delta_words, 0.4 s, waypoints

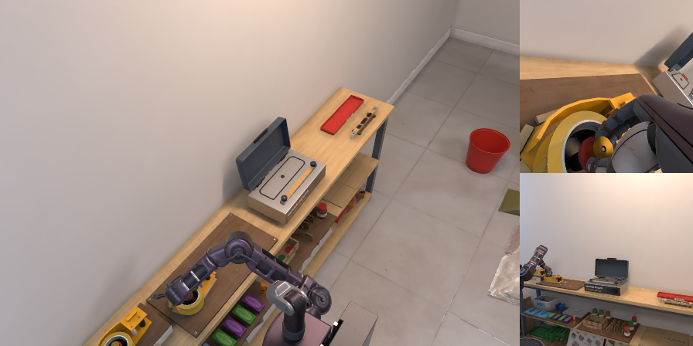R -319 1527 869, -1 100 1, 13 -1 99, 19, tips 13 22 104, 20 53 106, 4 54 106, -9 36 47, -18 35 43. Base. Camera 2390, -2 72 70, 100 3 0

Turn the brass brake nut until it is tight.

R near 2 ccw 17 open 7t500495500i500504500m500505500r500500500l500500500 B500500500
